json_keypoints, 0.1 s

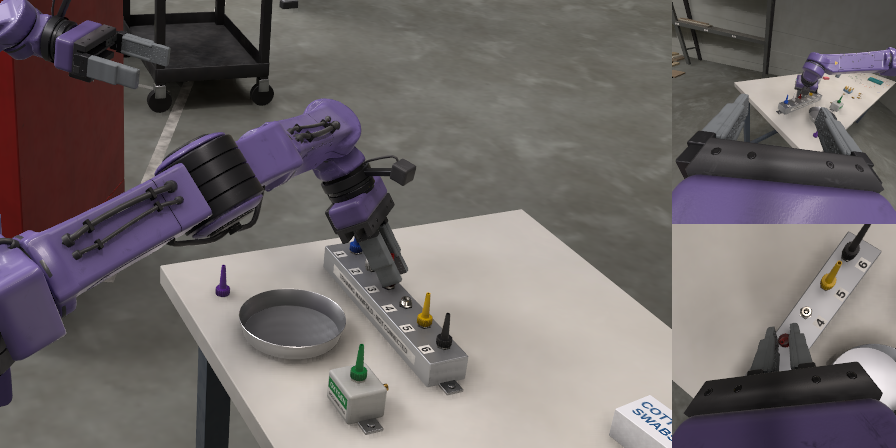R 660 -7 61, 38 -38 -85, -71 -71 0, 19. L 427 358 241, 74 -67 -11, -67 -74 0, 94. Camera -22 -1131 819, 41 78 -47, 90 -43 8
{"right": {"points": [615.1, 38.1, 162.7, 673.9, 6.8, 61.0, 646.5, -20.7, 61.0]}, "left": {"points": [338.4, 437.8, 253.6, 388.9, 315.5, 241.0, 465.2, 400.2, 241.0]}}

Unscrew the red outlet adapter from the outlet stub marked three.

{"right": {"points": [607.0, 26.9, 162.5, 666.4, 1.6, 60.9, 655.8, -15.4, 60.9]}, "left": {"points": [338.4, 437.8, 253.6, 388.9, 315.5, 241.0, 465.2, 400.2, 241.1]}}
